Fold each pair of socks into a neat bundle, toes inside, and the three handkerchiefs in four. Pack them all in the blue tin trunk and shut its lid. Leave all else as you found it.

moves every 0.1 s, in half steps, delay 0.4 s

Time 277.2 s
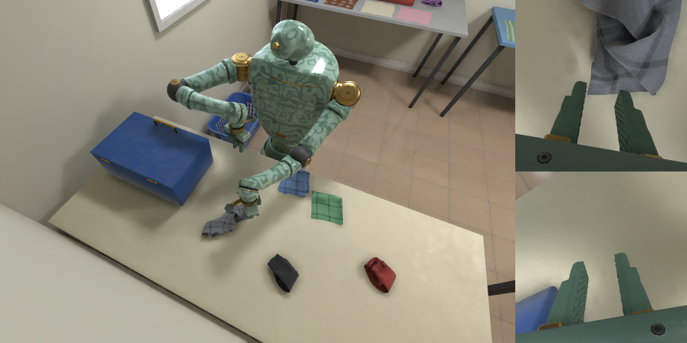C557 R480713421500600500577500436028e417660457 L494733349500600500467500595029e546694397

L494508512500492500500
L494504512500496500500
hold
hold
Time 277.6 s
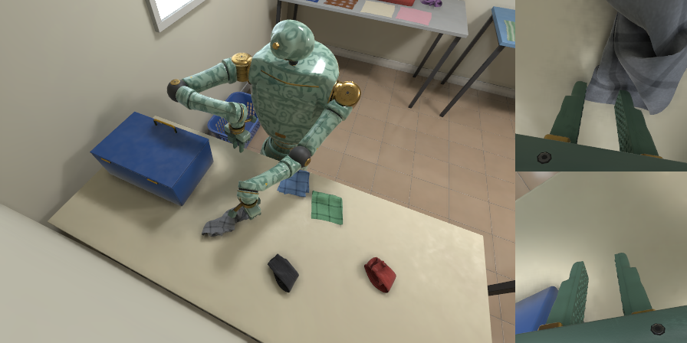C557 R480713421500600500577500436028e417660457 L494737350500600500447500585029e546696398

L500500500
hold
hold
L501500502
L501504502
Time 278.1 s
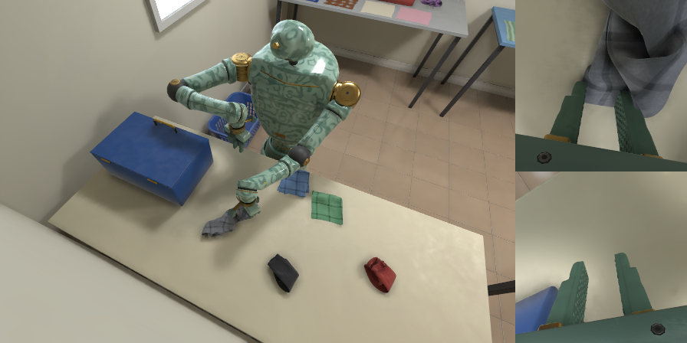C557 R480713421500600500577500436028e417660457 L493738351500600500445500584029e545697399

L500506500
L500508500
hold
L501508502
hold
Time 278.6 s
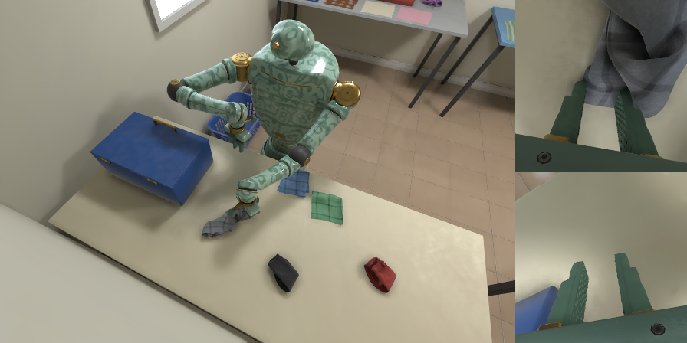C557 R480713421500600500577500436028e417660457 L493738351500600500445500584029e545697399

hold
L501508502503500500497
hold
L501508502500500500497
L501508502500500500500
L500508503503500500497
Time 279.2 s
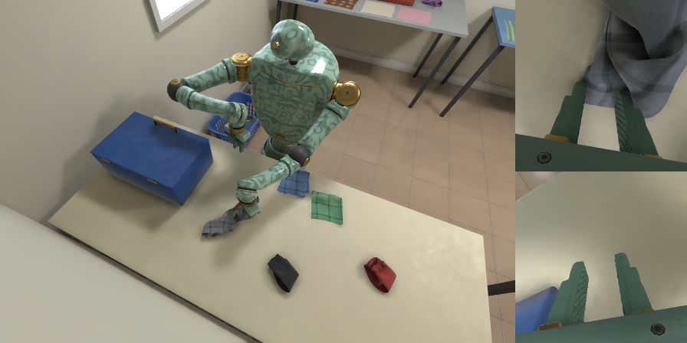C557 R480713421500600500577500436028e417660457 L493738351500600499445501584028e545697399

L500508503503500500500
L500508503501500502497
hold
L502508503502500499497
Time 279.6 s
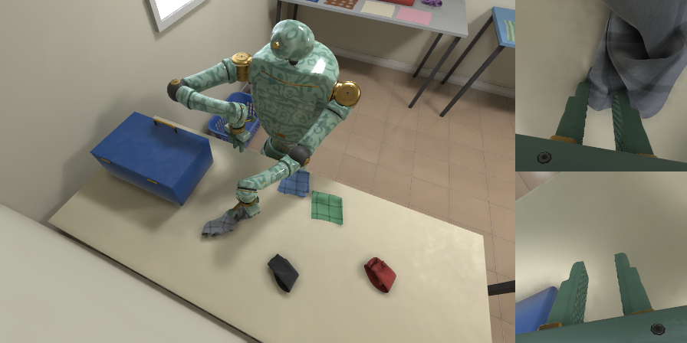C557 R480713421500600500577500436028e417660457 L493738351500600499445501584021e545697399

hold
L500508503503500500497
hold
L501508502501500502497
